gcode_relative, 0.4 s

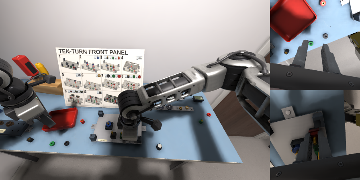R 286 14 40, 0 0 -100, -100 5 0, 14. L 300 311 132, 0 0 -100, -65 -76 0, 28. Base. Head 0 46. Camera 121 0 473, 70 0 -72, 0 -100 0

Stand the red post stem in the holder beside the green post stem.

T1 G91 G1 X0.0 Y0.0 Z0.0 A0.0 B0.0 C0.0 S28.9
